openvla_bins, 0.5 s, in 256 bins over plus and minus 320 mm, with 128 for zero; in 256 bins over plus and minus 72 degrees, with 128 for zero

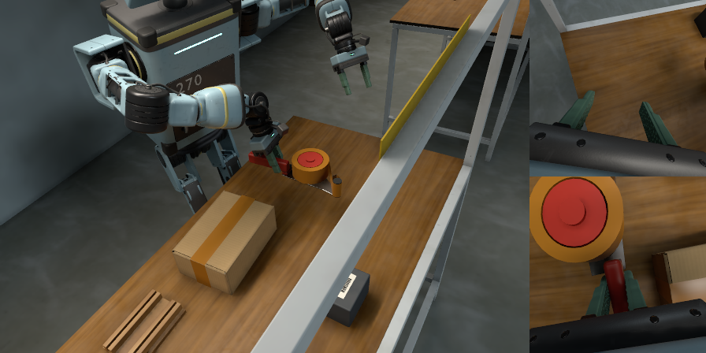R 42 -32 1265, 38 79 48, -46 61 -65, 22. L 308 -294 1398, 33 93 16, -89 36 -28, 70. Base. Camera 967, -10 -76 -65

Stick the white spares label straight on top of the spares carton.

128 128 128 128 128 128 0 128 128 128 128 128 128 162 153 104 150
